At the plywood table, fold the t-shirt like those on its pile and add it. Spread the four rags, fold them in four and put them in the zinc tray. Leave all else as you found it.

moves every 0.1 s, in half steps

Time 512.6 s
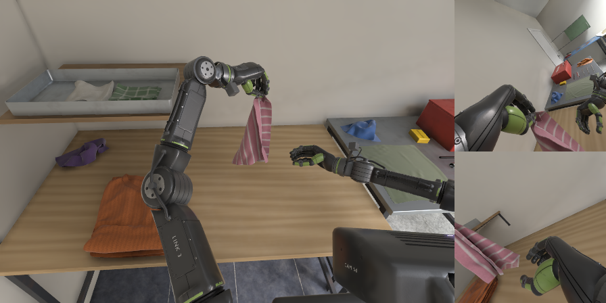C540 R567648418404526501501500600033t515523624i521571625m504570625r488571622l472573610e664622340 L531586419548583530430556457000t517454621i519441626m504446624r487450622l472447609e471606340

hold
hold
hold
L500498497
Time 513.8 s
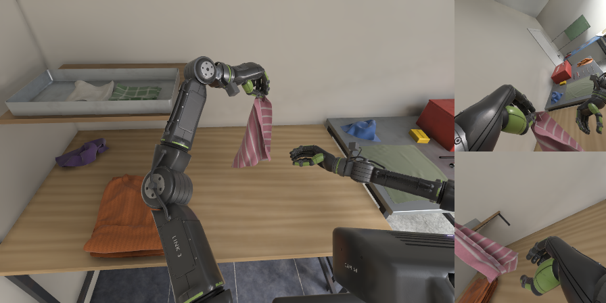C540 R567648418404526501501500600033t515523624i521571625m504570625r488571622l472573610e664622340 L531586419548583530430556457000t517454621i519441626m504446624r487450622l472447609e471606340

hold
hold
hold
hold
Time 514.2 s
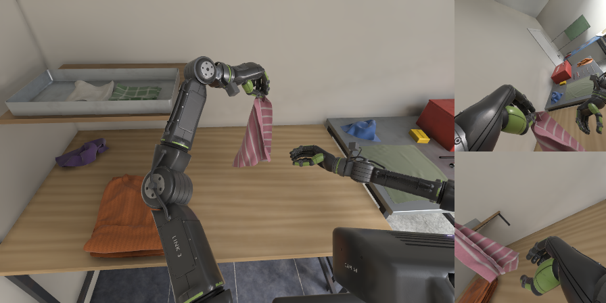C540 R567648418404526501501500600033t515523624i521571625m504570625r488571622l472573610e664622340 L531586419548583530430556457000t517454621i519441626m504446624r487450622l472447609e471606340

hold
hold
hold
hold
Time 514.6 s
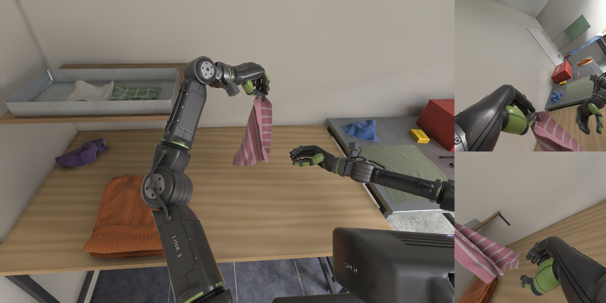C540 R567648418404526501501500600033t515523624i521571625m504570625r488571622l472573610e664622340 L531586419548583530430556457000t517454621i519441626m504446624r487450622l472447609e471606340

hold
hold
hold
hold
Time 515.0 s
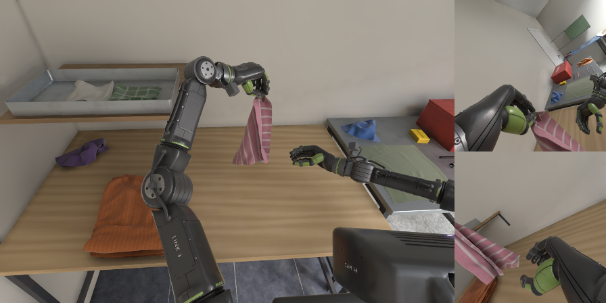C540 R567648418404526501501500600033t515523624i521571625m504570625r488571622l472573610e664622340 L531586419548583530430556457000t517454621i519441626m504446624r487450622l472447609e471606340

hold
hold
hold
hold
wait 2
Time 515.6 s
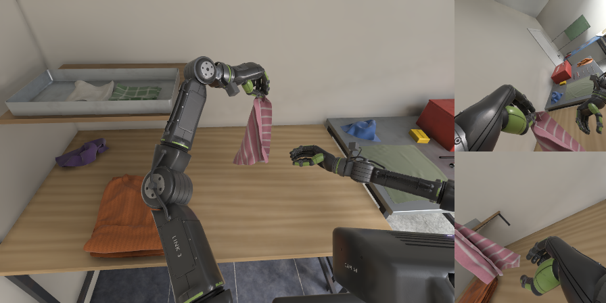C540 R567648418404526501501500600033t515523624i521571625m504570625r488571622l472573610e664622340 L531586419548583530430556457000t517454621i519441626m504446624r487450622l472447609e471606340

hold
hold
hold
hold
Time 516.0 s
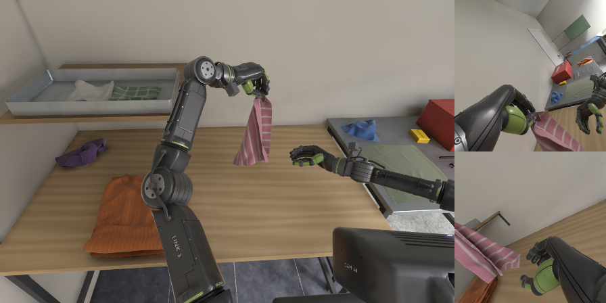C540 R567648418404526501501500600033t515523624i521571625m504570625r488571622l472573610e664622340 L531586419548583530430556457000t517454621i519441626m504446624r487450622l472447609e471606340

hold
hold
hold
hold
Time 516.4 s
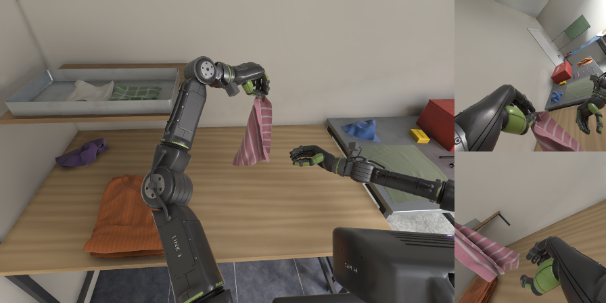C540 R567648418404526501501500600033t515523624i521571625m504570625r488571622l472573610e664622340 L531586419548583530430556457000t517454621i519441626m504446624r487450622l472447609e471606340

hold
hold
hold
hold
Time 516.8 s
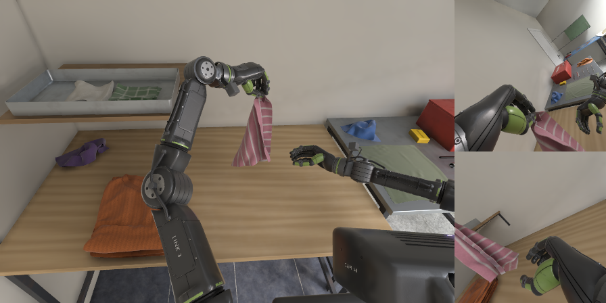C540 R567648418404526501501500600033t515523624i521571625m504570625r488571622l472573610e664622340 L531586419548583530430556457000t517454621i519441626m504446624r487450622l472447609e471606340

hold
hold
hold
hold
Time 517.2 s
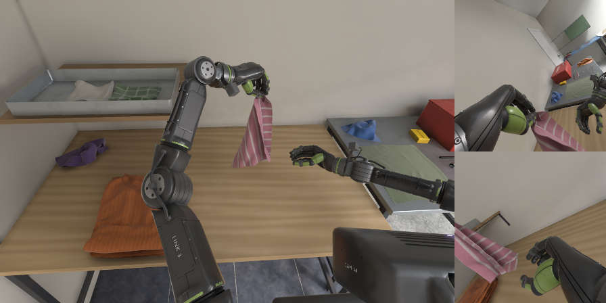C540 R567648418404526501501500600033t515523624i521571625m504570625r488571622l472573610e664622340 L531586419548583530430556457000t517454621i519441626m504446624r487450622l472447609e471606340

hold
hold
hold
hold
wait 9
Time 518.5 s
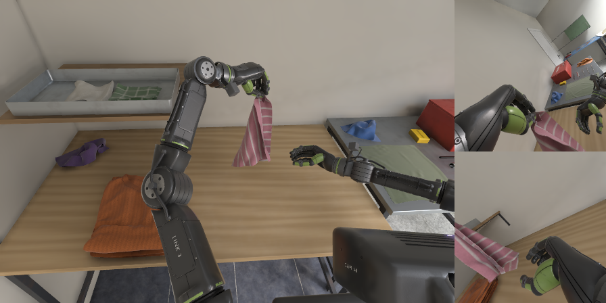C540 R567648418404526501501500600033t515523624i521571625m504570625r488571622l472573610e664622340 L531586419548583530430556457000t517454621i519441626m504446624r487450622l472447609e471606340

hold
hold
hold
hold
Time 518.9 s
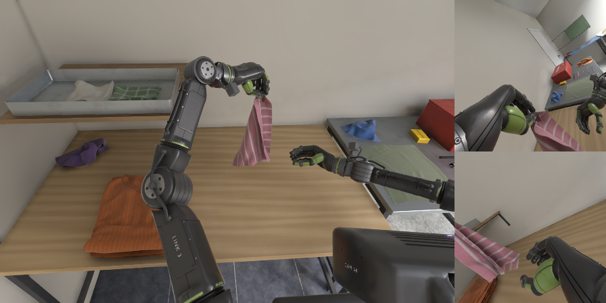C540 R567648418404526501501500600033t515523624i521571625m504570625r488571622l472573610e664622340 L531586419548583530430556457000t517454621i519441626m504446624r487450622l472447609e471606340

hold
hold
hold
hold
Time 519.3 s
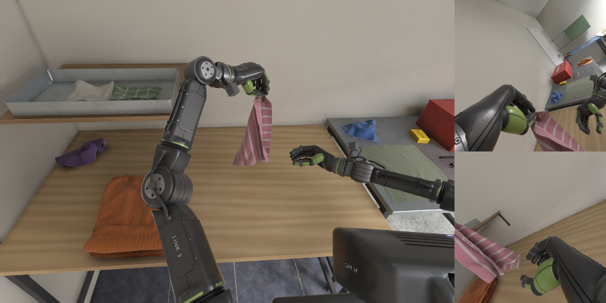C540 R567648418404526501501500600033t515523624i521571625m504570625r488571622l472573610e664622340 L531586419548583530430556457000t517454621i519441626m504446624r487450622l472447609e471606340

hold
hold
hold
hold
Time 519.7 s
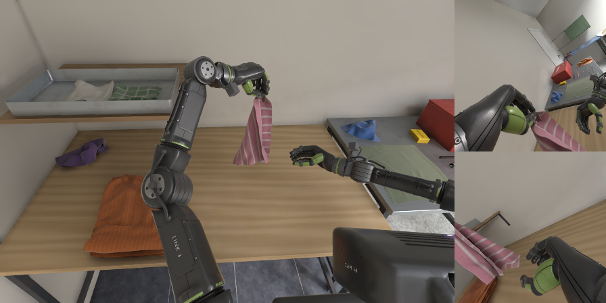C540 R567648418404526501501500600033t515523624i521571625m504570625r488571622l472573610e664622340 L531586419548583530430556457000t517454621i519441626m504446624r487450622l472447609e471606340

hold
hold
R490494496t500501500i500499500
R477492496500498503500t500505499i500497499m500499499r500499500l500498500
R463490497t500502500i500499500m500499500
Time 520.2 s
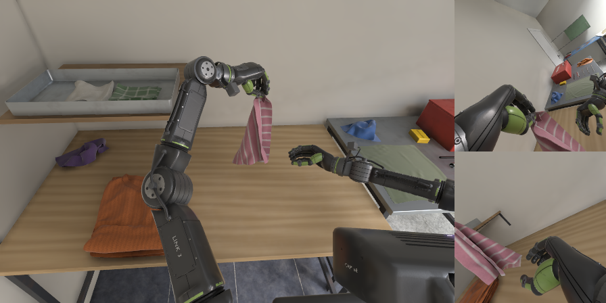C540 R565648418403526501501500600031t515524624i521569625m504570625r488571622l472572610e663622340 L531586419548583530430556457000t517454621i519441626m504446624r487450622l472447609e471606340

R456486496500498503500t500506499i500497500m500498500r500498500
R452486494t500500501i500500501m500501500
R452488494t500506499i500497499m500499500
R457492494t500497501i500501500
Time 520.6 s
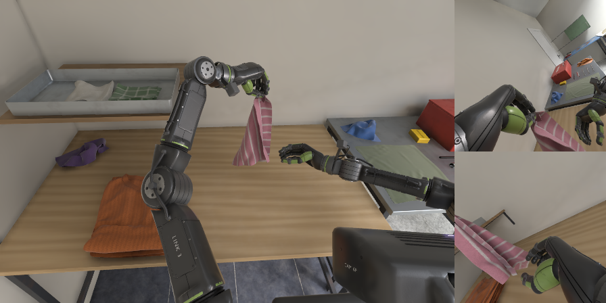C540 R555645417403525499499500600026t515528624i521567625m504570625r488569622l472571610e659625344 L531586419548583530430556457000t517454621i519441626m504446624r487450622l472447609e471606340

R464492495i500501500
R470494495t500496501
R471494496
R470494495
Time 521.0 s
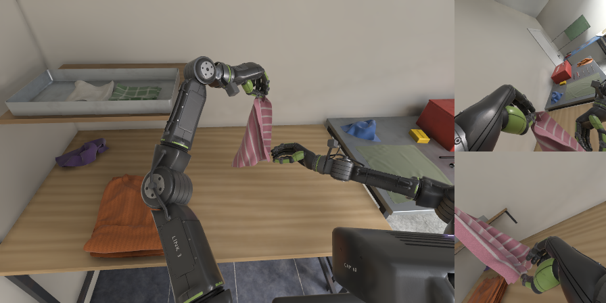C540 R548644417403525499499500600028t515525625i521568625m504568625r488569622l472571610e655627347 L531586419548583530430556457000t517454621i519441626m504446624r487450622l472447609e471606340

R471494496
R477496496
R484496497
R491498498
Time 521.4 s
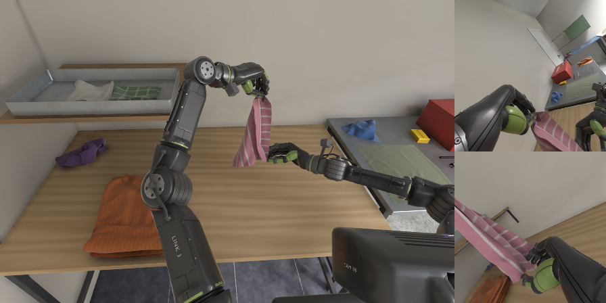C540 R543644416403525500500500600028t515525625i521568625m504568625r488569622l472571610e652629349 L531586419548583530430556457000t517454621i519441626m504446624r487450622l472447609e471606340

R497498497
hold
hold
hold
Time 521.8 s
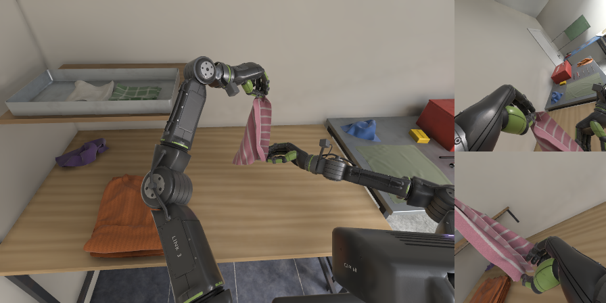C540 R542644416403525500500500600028t515525625i521568625m504568625r488569622l472571610e651629349 L531586419548583530430556457000t517454621i519441626m504446624r487450622l472447609e471606340

hold
hold
hold
hold
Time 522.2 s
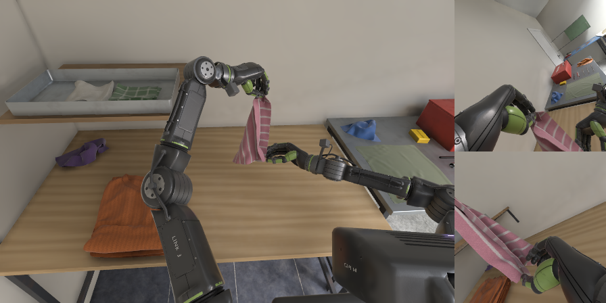C540 R542644416403525500500500600028t515525625i521568625m504568625r488569622l472571610e651629349 L531586419548583530430556457000t517454621i519441626m504446624r487450622l472447609e471606340

hold
hold
hold
R500498494t500502499r500495500l500494500
Rt500507499i500497500m500499500
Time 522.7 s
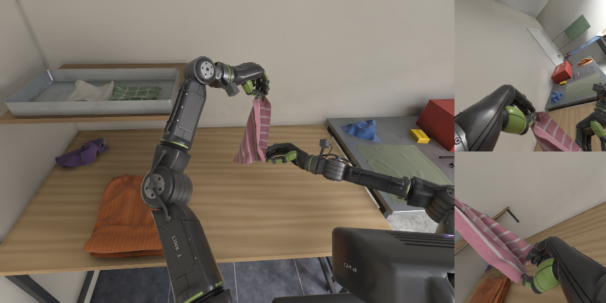C540 R542644416403525499500500600027t515527624i521568625m504568625r488566622l472568610e651629349 L531586419548583530430556457000t517454621i519441626m504446624r487450622l472447609e471606340

R498498493t500504500i500496500m500496500r500497500l501497499
R497498492t500503500i500495500r500497500l501498499
R495498490t500502500i500496500m500496500r500498500
R494498492i500499500m500501500r500496500l500496500
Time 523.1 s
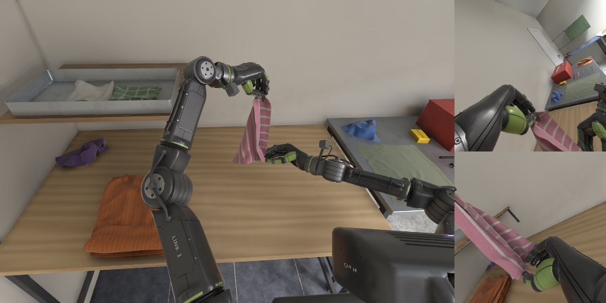C540 R541644415403525500500500600017t515531624i521563625m504564625r488562622l473565609e652630349 L531586419548583530430556457000t517454621i519441626m504446624r487450622l472447609e471606340

R493498493t501509498i500496499m500498500r500497500
R493498496t500501500i500498500m500499500r500496500l500496500
Rt500506498i500496499m500497499
Rt500508497i500494498m500497499r500498500l500498500
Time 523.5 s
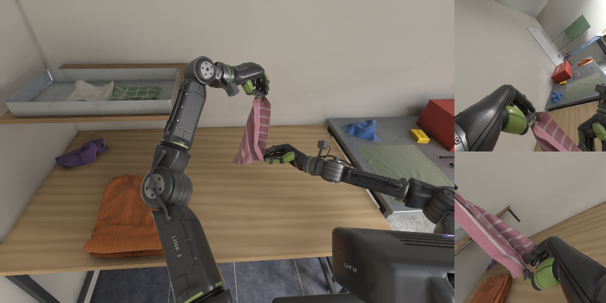C540 R540644414403525499499500600009t516537623i521559624m504562624r488558622l473560609e651631349 L531586419548583530430556457000t517454621i519441626m504446624r487450622l472447609e471606340

Rt500507498i500495499
Rt500502500i500498500m500499500r500499500
Rt499490503i500506502m500501501r500505500l500505500
hold
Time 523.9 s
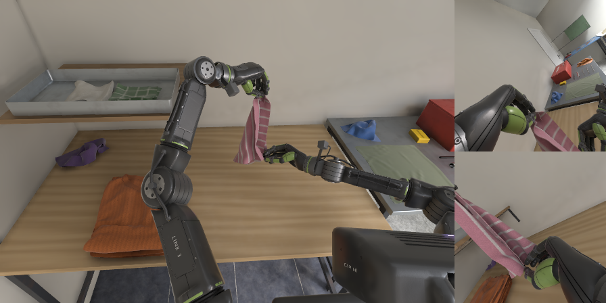C540 R540644414403525500500500600009t515537623i521559625m504561625r488560622l473562609e651631349 L531586419548583530430556457000t517454621i519441626m504446624r487450622l472447609e471606340

Rm500501501
hold
hold
hold
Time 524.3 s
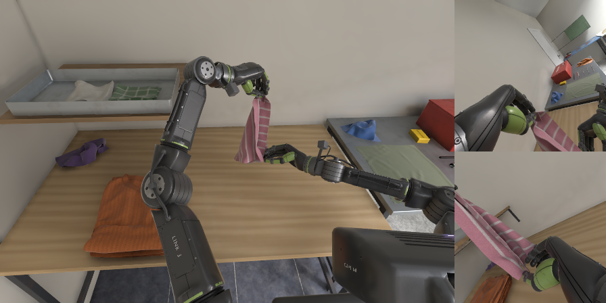C540 R540644414403525500500500600015t515532624i521561625m504562625r488563622l473565609e651631349 L531586419548583530430556457000t517454621i519441626m504446624r487450622l472447609e471606340

hold
hold
hold
hold
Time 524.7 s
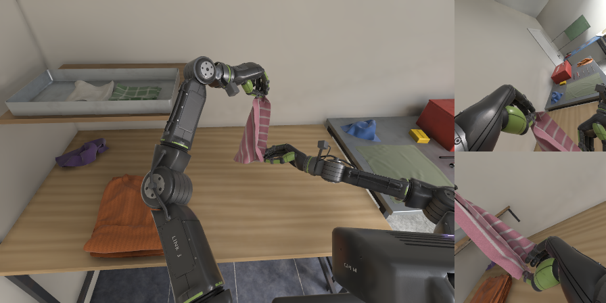C540 R540644414403525500500500600015t515532624i521561625m504562625r488563622l473565609e651631349 L531586419548583530430556457000t517454621i519441626m504446624r487450622l472447609e471606340

hold
hold
hold
hold
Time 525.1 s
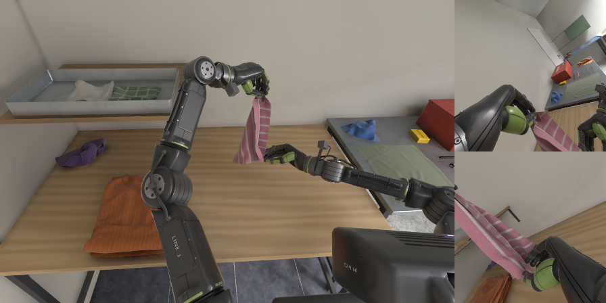C540 R540644414403525500500500600015t515532624i521561625m504562625r488563622l473565609e651631349 L531586419548583530430556457000t517454621i519441626m504446624r487450622l472447609e471606340

hold
hold
R493498499e492490503
R486496498e485494508
R484496497
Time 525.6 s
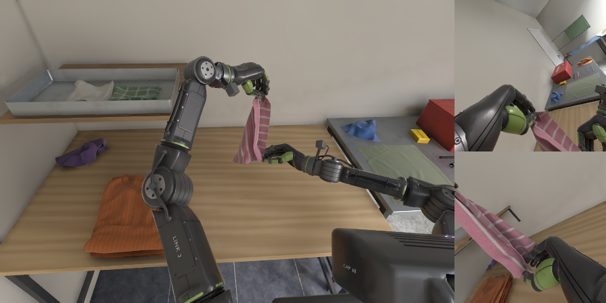C540 R538644415403525499500500600015t515532624i521561625m504562625r488563622l473565609e650630350 L531587419548583530430556457000t517454621i519441626m504446624r487450622l472447609e471606340

R487496497
R491496498
hold
hold
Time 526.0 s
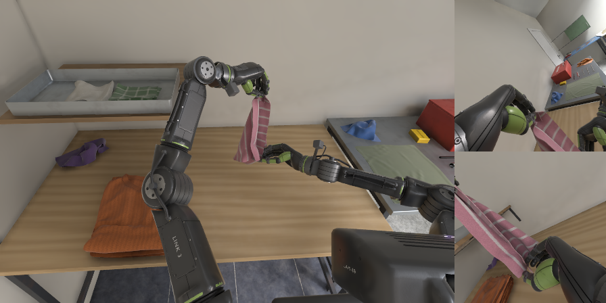C540 R537644414403525499500500600015t515532624i521561625m504562625r488563622l473565609e648631351 L531586419548583530430556457000t517454621i519441626m504446624r487450622l472447609e471606340

hold
hold
hold
hold
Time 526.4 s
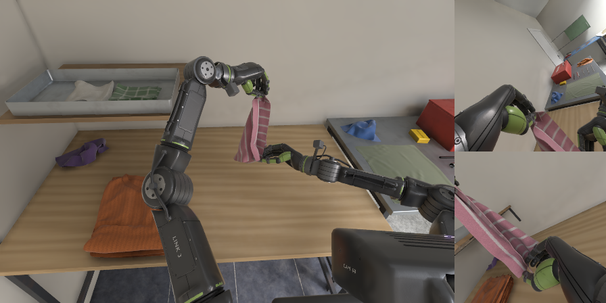C540 R537644414403525500500500600015t515532624i521561625m504562625r488563622l473565609e648631351 L531586419548583530430556457000t517454621i519441626m504446624r487450622l472447609e471606340

hold
hold
hold
hold
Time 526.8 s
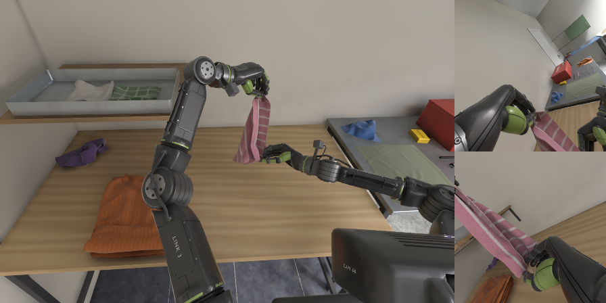C540 R537644415403525500500500600015t515532624i521561625m504562625r488563622l473565609e648631351 L531586419548583530430556457000t517454621i519441626m504446624r487450622l472447609e471606340

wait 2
R500498497500502500500
R497498497500508500500
R497498497500512500500
R496496499501516501500
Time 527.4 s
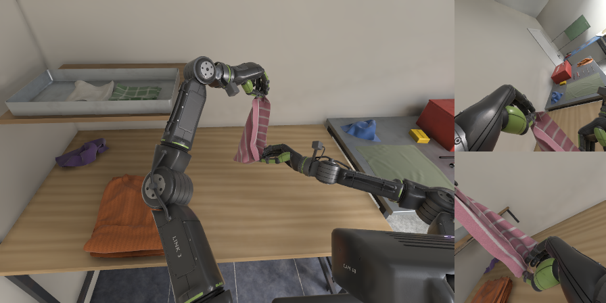C540 R537644415403525504504500600015t515532624i521561625m504562625r488563622l473565609e648634351 L531586419548583530430556457000t517454621i519441626m504446624r487450622l472447609e471606340

R496496499501518501500
R494498498500520500500
R494496498500520500500
R496496499500518500500
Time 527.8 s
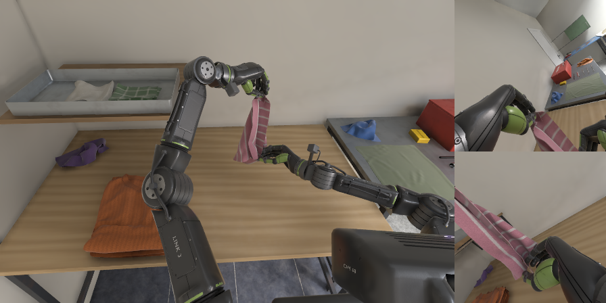C540 R536644415405525518519500598015t515532624i521561625m504562625r488563622l473565609e645641351 L531586419548583530430556457000t517454621i519441626m504446624r487450622l472447609e471606340

R499496499500514500500
R497496497501510501500
R500496497501506501500
hold
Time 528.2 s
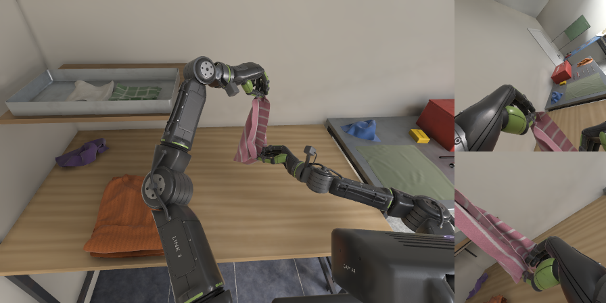C540 R535643416406524526527500596015t515532624i521561625m504562625r488563622l473565609e643644352 L531586419548583530430556457000t517454621i519441626m504446624r487450622l472447609e471606340

hold
hold
hold
hold
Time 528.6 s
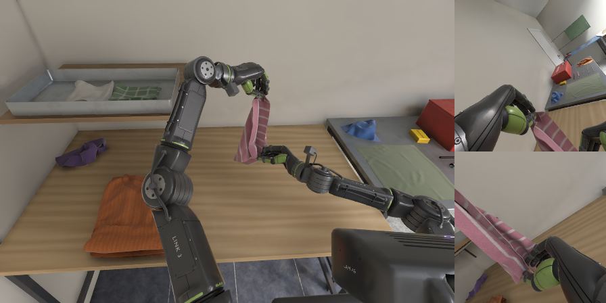C540 R535643416406524526527500596015t515532624i521561625m504562625r488563622l473565609e643644352 L531586419548583530430556457000t517454621i519441626m504446624r487450622l472447609e471606340

hold
hold
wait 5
R500498500i500499500r500496500l500496500
Rt501506499i500496499m500498499r500494500l500494500
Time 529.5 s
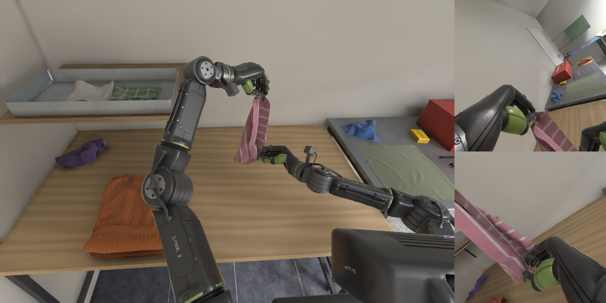C540 R535643416406524526527500596015t515532624i521561625m504562625r488562622l473564609e643644352 L531586419548583530430556457000t517454621i519441626m504446624r487450622l472447609e471606340

R500498500t502515495i500492497m500496498
R501498501t503523491i499488495m500493497r500497500l500497500
Rt503523489i499488495m500493497
R503498500t502516492r500499500
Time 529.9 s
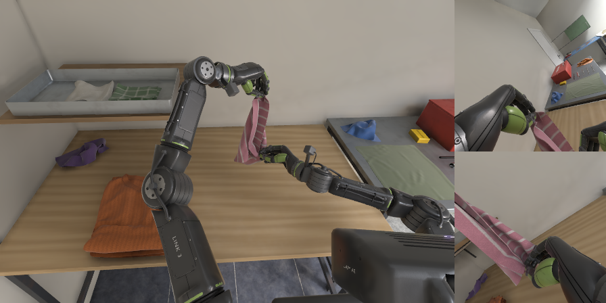C540 R535643416406524526527500596000t516547619i521555623m504555622r488556622l472558609e643644352 L531586419548583530430556457000t517454621i519441626m504446624r487450622l472447609e471606340

Ri500489496r500499500l500499500
R501498501t503514494m500498500r500498500l500498500
Ri499488496m500497500
Rt503514493i498487495r500498500l500498500
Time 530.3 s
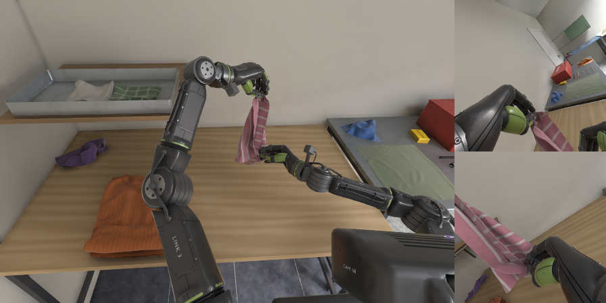C540 R535644417406524526527500596000t516549619i522556624m504554623r488555622l472557609e643644352 L531586419548583530430556457000t517454621i519441626m504446624r487450622l472447609e471606340

Rt503515493i498486495m501496499r500498500l500498500
Ri499485494r500498500l500498500
Rt503516492m500496499r500498500l500498500
hold
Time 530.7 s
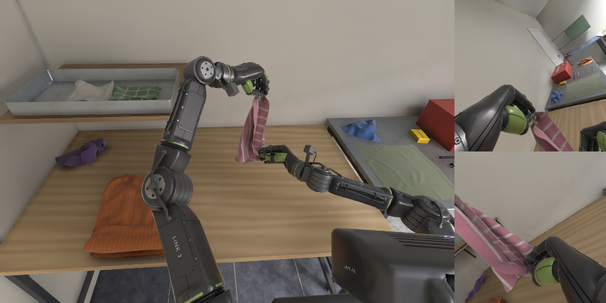C540 R535643417406524526527500596000t515549620i521555625m504553623r488552622l472554609e643644352 L531586419548583530430556457000t517454621i519441626m504446624r487450622l472447609e471606340

Rt503516492i499485494r500499500l500499500
Rm501496498r500499500
Rt503517491l500499500
R507496498500498497500i497485493m500495498r500499500
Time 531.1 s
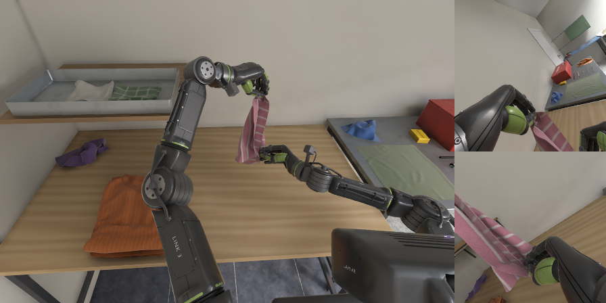C540 R535643417406524526527500596000t515550620i523554625m505552623r488551622l472553609e643644352 L531586419548583530430556457000t517454621i519441626m504446624r487450622l472447609e471606340

R514494499501496496500m500495498
R521492500502494494500t500491505i499499501m500501502r500497500l500498500
R528490501501492493500t501493505i501497501m500498502r500496500l500496500
R533488502501490490500t501496504i501495500m500497501e529454491
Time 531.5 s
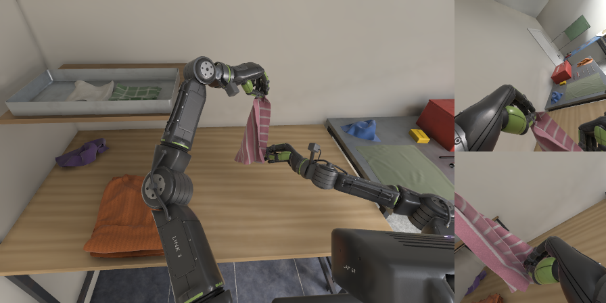C540 R539642417407528522522498597000t515545623i521555626m504552625r488548622l472551609e647640351 L531586419548583530430556457000t517454621i519441626m504446624r487450622l472447609e471606340

R534490501502488489500t500502501i500492498m500495500
R531490501502488489500t500504500m500497500
R521492500t501505498m500499499r500504500l501504500
Rt501503498i499496499
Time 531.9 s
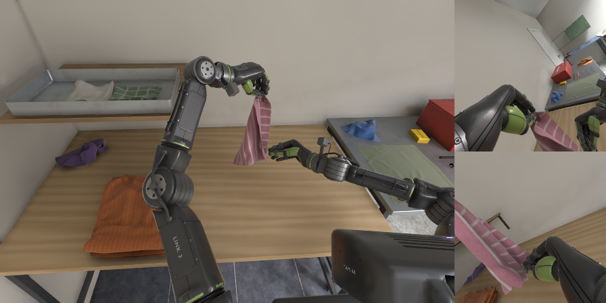C540 R546641417407534516515496599000t515544625i522553626m504550626r488547622l472549609e653631348 L531586419548583530430556457000t517454621i519441626m504446624r487450622l472447609e471606340

Rt500500499i499498499m500500499
Rt501508497i499493498m500498499 L500498497
Rt501506498i500495498m500499499
Rt501503499i500496498
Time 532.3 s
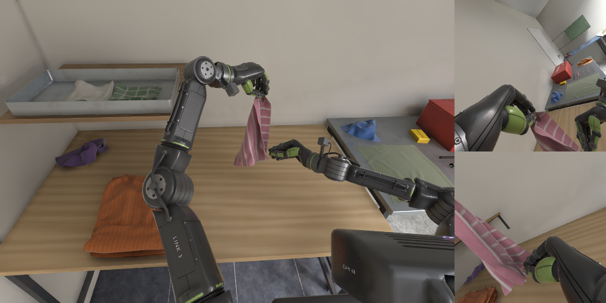C540 R546641418407534516515496599000t515544624i521552626m504550625r488551622l473553609e653631348 L531586419548583530430556457000t517454621i519441626m504446624r487450622l472447609e471606340

Rt501502500i500497499
Rt501503499
Rt501503499
Ri500500499
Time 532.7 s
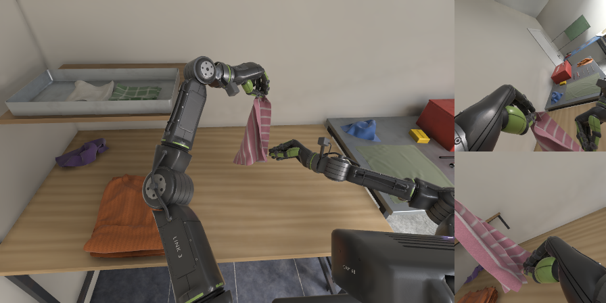C540 R546641417407534516515496599000t514541625i521550626m504550625r488551622l473553609e653631348 L531586419548583530430556457000t517454621i519441626m504446624r487450622l472447609e471606340

hold
hold
hold
hold
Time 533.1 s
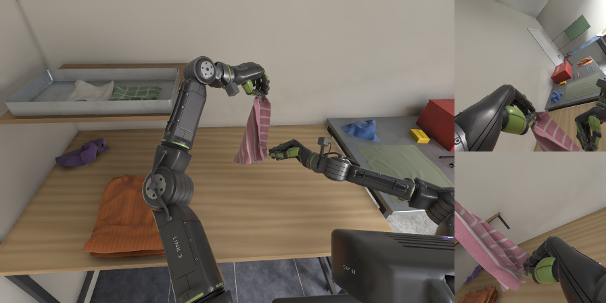C540 R546641417407534516515496599000t514541625i521550625m504550625r488551622l473553609e653631348 L531586419548583530430556457000t517454621i519441626m504446624r487450622l472447609e471606340

Rt500503499
hold
Ri500501500
hold
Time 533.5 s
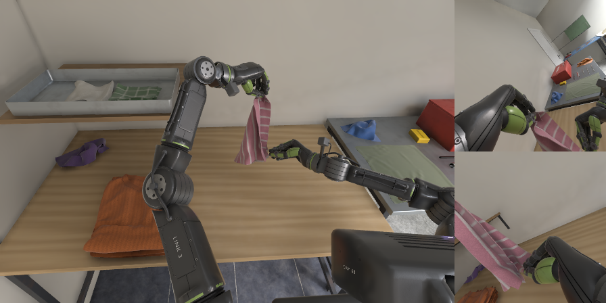C540 R546641417407534516515496599000t514541625i521550625m504550625r488551622l473553609e653631348 L531586419548583530430556457000t517454621i519441626m504446624r487450622l472447609e471606340

hold
hold
Rt501503498 Li501520492
Ri501501500
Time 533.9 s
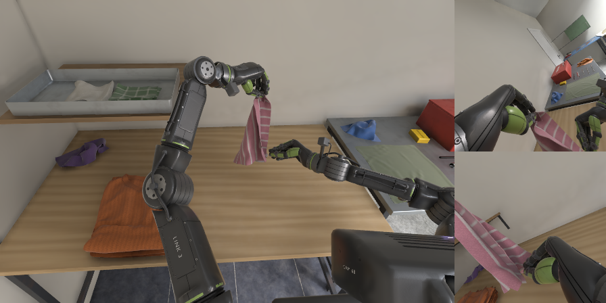C540 R546641417407534516515496599000t514541624i521550625m504550625r488551622l473553609e653631348 L531586419548583530430556457000t517454621i519441626m504446624r487450622l472447609e471606340

Ll500501500
Rt500505499i500500499 Lm501506498
Rt500505499
Ri500501500 Lt501479489
